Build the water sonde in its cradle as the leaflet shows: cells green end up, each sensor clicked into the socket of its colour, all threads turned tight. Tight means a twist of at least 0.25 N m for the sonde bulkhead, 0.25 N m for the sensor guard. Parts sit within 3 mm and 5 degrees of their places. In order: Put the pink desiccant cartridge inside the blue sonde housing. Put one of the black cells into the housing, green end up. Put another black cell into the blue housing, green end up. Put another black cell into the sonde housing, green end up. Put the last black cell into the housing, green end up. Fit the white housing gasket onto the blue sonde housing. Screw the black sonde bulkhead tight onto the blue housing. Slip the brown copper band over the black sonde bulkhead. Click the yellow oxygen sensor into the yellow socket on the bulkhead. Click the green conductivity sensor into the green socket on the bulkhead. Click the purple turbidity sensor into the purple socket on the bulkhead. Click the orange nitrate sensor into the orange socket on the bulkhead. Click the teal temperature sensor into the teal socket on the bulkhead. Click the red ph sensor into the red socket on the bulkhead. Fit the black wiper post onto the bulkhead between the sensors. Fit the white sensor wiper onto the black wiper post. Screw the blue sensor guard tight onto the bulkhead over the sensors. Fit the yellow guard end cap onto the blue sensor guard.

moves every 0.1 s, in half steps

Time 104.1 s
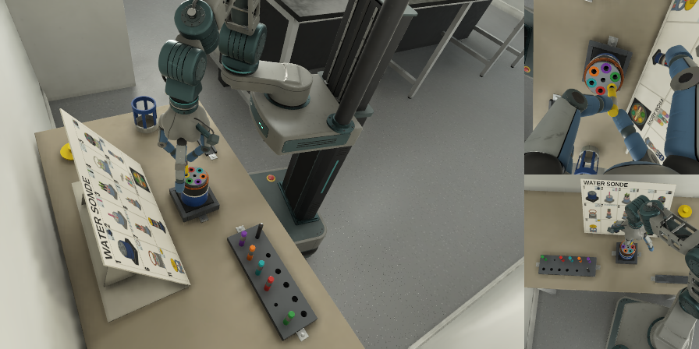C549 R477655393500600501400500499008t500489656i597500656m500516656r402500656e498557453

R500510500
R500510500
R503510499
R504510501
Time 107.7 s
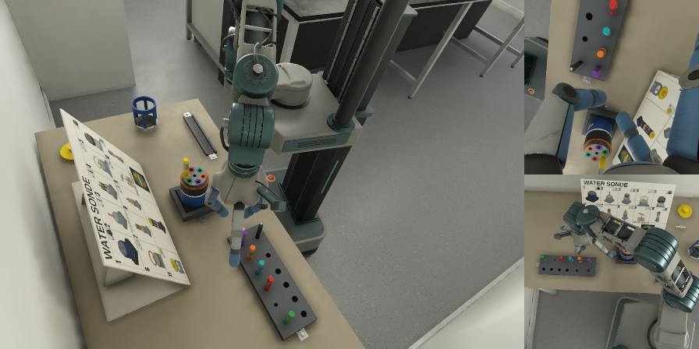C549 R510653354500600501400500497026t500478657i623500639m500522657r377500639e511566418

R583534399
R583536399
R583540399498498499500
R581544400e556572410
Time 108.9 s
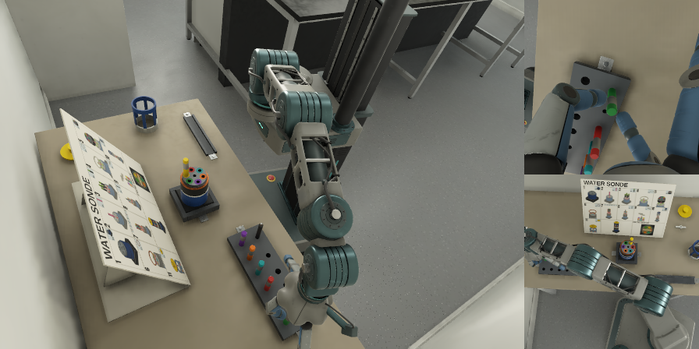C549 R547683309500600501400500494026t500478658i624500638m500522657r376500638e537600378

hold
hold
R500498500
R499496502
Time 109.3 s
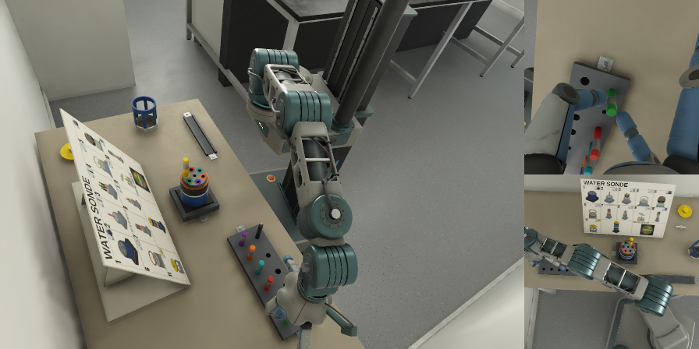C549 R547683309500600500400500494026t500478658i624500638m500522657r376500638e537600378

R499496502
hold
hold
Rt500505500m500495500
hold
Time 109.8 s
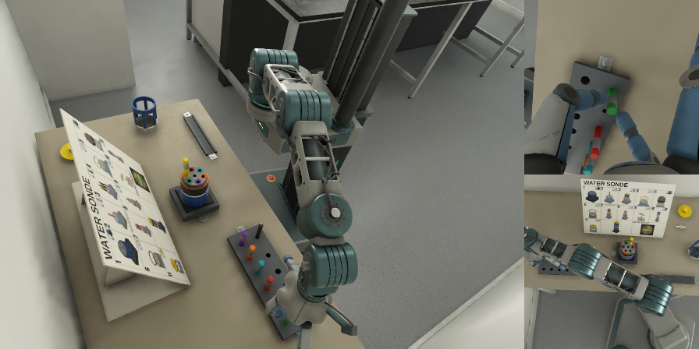C549 R547683310500600500400500494022t500480658i624500638m500521658r376500638e537599378

Rt500505500m500495500
Rt500505500m500495500
Rt500505500m500495500
Rt500505500m500495500
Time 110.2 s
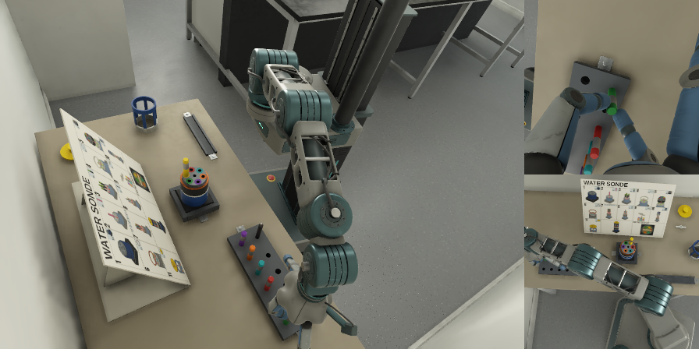C549 R547683310500600500400500494012t500485658i624500638m500516658r376500638e537599378

Rt500503498m500495497
R500500500t500510494i498500502m500484491r503500502
Rt500517489i494500505m500474482r506500505
Rt500519489i493500506m500471481r507500506
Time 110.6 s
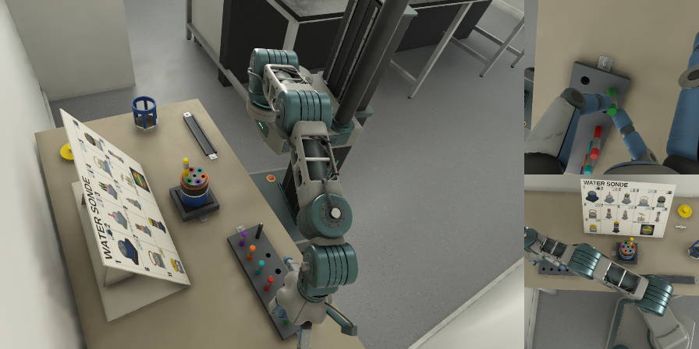C549 R547683310500600500400500494008t500487657i621500641m500514657r380500641e537599378

R500494500t500518489i493500506r507500505
R500470500i493500505r507500505
R499442502500498500500i493500505r507500505
R492422509500494500500i493500505r507500505
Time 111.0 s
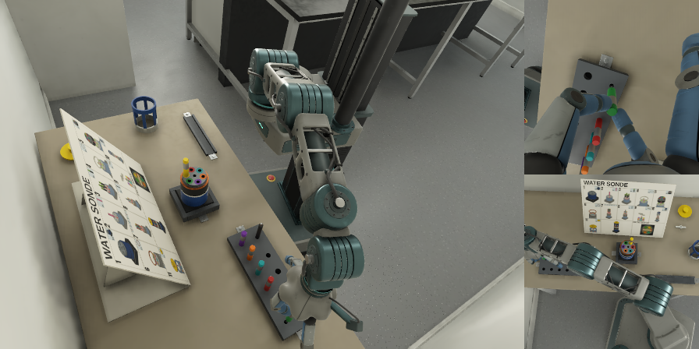C549 R547675310500600500400500493008t500487656i613500647m500514657r387500647e537596379

R481414521500488500500i493500505r507500505
R460416548500480500500i493500505r507500504e461442549
R440426571500474500500r507500504
R426438585503470499500t500517490i498500501r508500504
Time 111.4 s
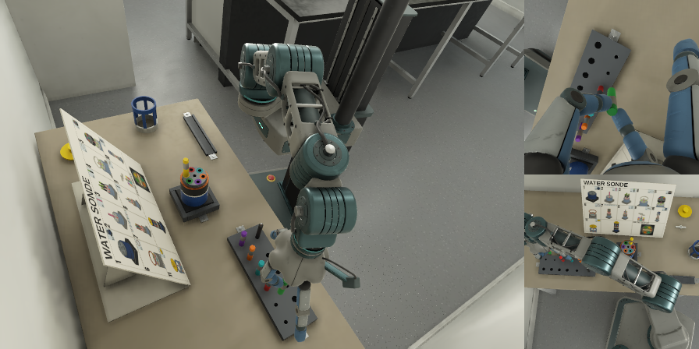C549 R537658321500600499403500477008t500487656i606500652m500514657r396500652e529583390

R424450591503466499500i501500499r507500504
R422460595503464499500
R420464598503464499500i499500501r504500502
R418470597503464499500i496500502
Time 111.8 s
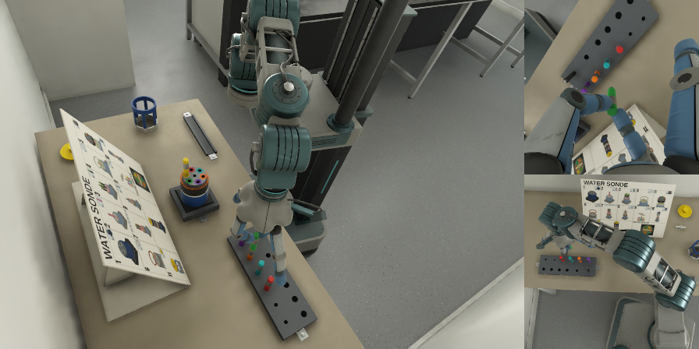C549 R520649341500600500412500453008t500487656i606500652m500514657r402500655e516570409

R419474595501462498500
R418478597500462500500i500500499
R417482599502464501500i499500500
R417486599503466499500i497500502m500472481
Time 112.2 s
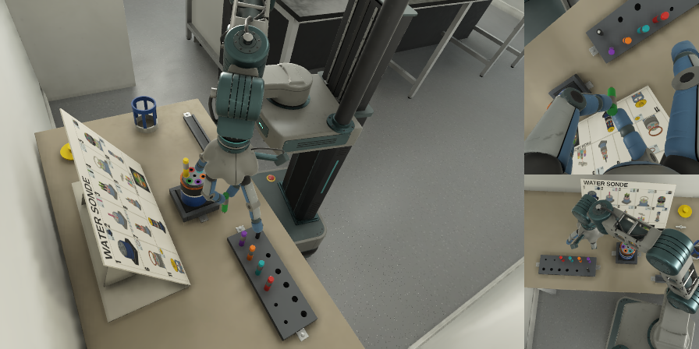C549 R504645359500600499426499433008t500487656i604500653m500514657r403500656e507562429

R417490599503466499500i494500503
R418498597502468501500
R425504590502472501500i498500500
R438516574503478499500i498500500
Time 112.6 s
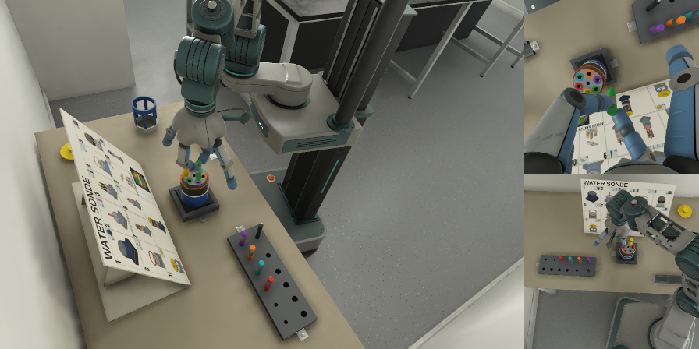C549 R485645382500600500446500416008t500487656i598500655m500514657r403500656e501557447

R453526553503484499500
R474536529502492501500
R492538509
R499524502500500500500
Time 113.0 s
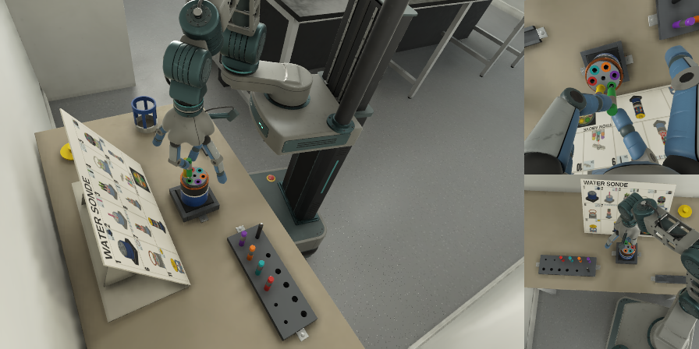C549 R480652387500600501451501413008t500487656i597500656m500514657r403500656e499558451

R500508500
hold
hold
hold
R500504500
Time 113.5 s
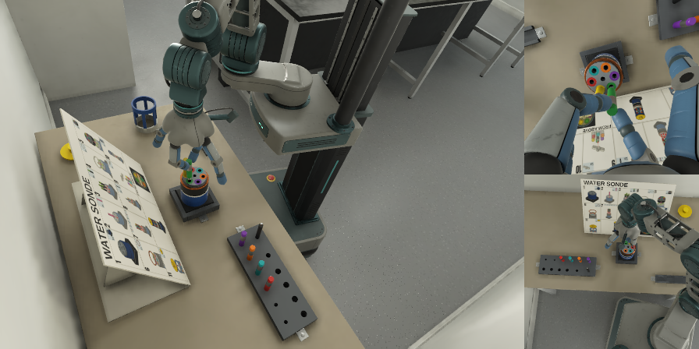C549 R480652387500600500451500413008t500487656i597500656m500514657r403500656e498558450

R500508500
R500512500
R500512500
R500510500
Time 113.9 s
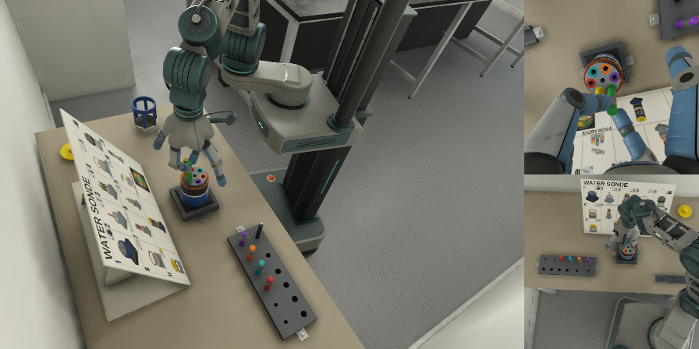C549 R480655387500600501451501413008t500487656i597500656m500514657r403500656e498558449

R501510503e497508501
R501510503
R502508504
R502504501
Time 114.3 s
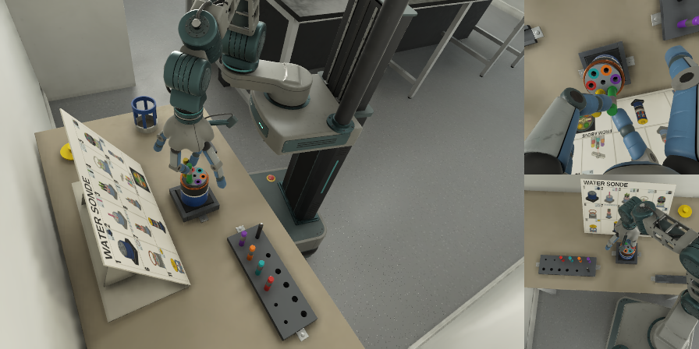C549 R480657388500600501451500413008t500487656i597500656m500514657r403500656e498559449

hold
hold
R500500500t500523485i501500500m500463471r499500500
Rt500526482m500459466
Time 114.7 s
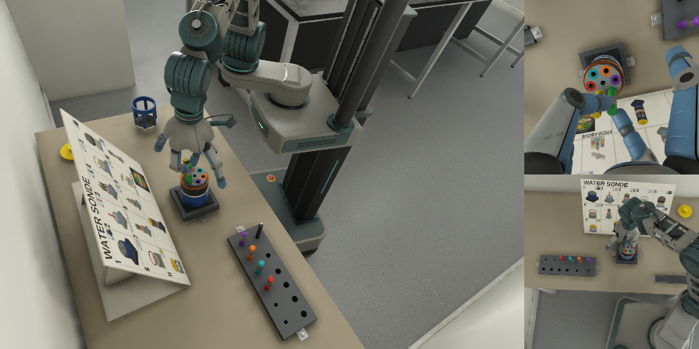C549 R480657388500600500451500413008t500487656i597500655m500514657r403500656e498559449

R500504500m500459465
R500508500t500526482r501500500
R500510500
R499514502
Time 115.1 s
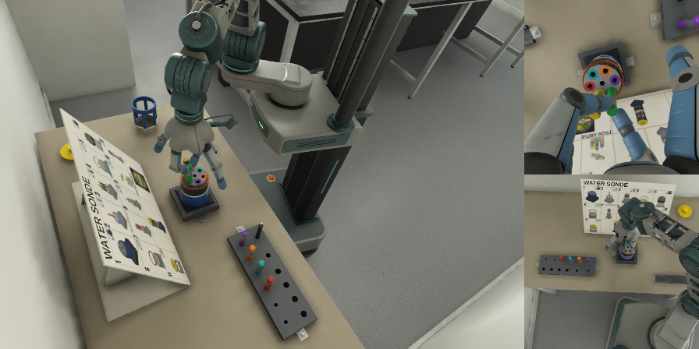C549 R480658387500600500451500413007t500488656i598500655m500513656r403500656e498559449

R499518502
R501522503
R501526503t500527481m500460467
hold
